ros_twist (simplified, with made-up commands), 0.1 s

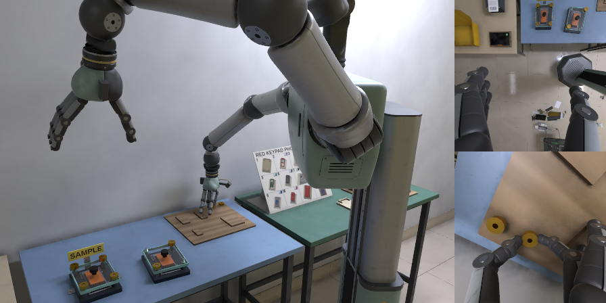R 378 -676 809, -1 0 -100, 33 94 -1, 21, tips 0 -21 144, 23 91 138, 0 18 146, -23 86 142. L 591 257 1387, 20 -17 -97, -87 -49 -9, 126, tips 0 76 145, 23 -74 147, 0 -74 147, -23 -74 147. Base. Camera 337 1012 1588, -2 -96 -29, -100 1 1

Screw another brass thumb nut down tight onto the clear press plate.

right_twist: {linear: {x: -0.004, y: 0.003, z: 0.007}, angular: {x: 0.00, y: 0.00, z: 0.00}}
right_gripper: {position: 0.007}
right_thumb: {thumb_x: 0.000, thumb_y: 0.000, thumb_z: 0.000}
right_index: {index_x: 0.000, index_y: -0.023, index_z: 0.016}
right_middle: {middle_x: 0.000, middle_y: 0.000, middle_z: 0.000}
right_ring: {ring_x: 0.000, ring_y: 0.000, ring_z: 0.000}
left_twist: {linear: {x: 0.000, y: 0.000, z: 0.000}, angular: {x: 0.00, y: 0.00, z: 0.00}}
left_gripper: {position: 0.126}
left_thumb: {thumb_x: 0.000, thumb_y: 0.000, thumb_z: 0.000}
left_index: {index_x: 0.000, index_y: 0.000, index_z: 0.000}
left_middle: {middle_x: 0.000, middle_y: 0.000, middle_z: 0.000}
left_ring: {ring_x: 0.000, ring_y: 0.000, ring_z: 0.000}
cmd_vel: {linear: {x: 0.000, y: 0.000}, angular: {z: 0.00}}
